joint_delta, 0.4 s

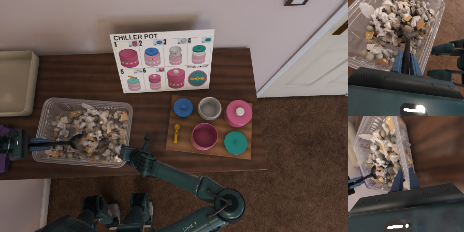R joints 103 70 -123 134 -117 34 89, 397 -163 948, 41 50 -77, -11 -81 -58, 16. L joints 70 65 -76 112 -68 57 -47, 424 156 981, 5 -69 -72, -99 -10 3, 19. Torso joints 412. Base. Camera 263 -361 1904, 26 -1 -97, -6 -100 0

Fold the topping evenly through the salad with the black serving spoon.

R500498500501498503500484 L529476536497490521402490 B500500500
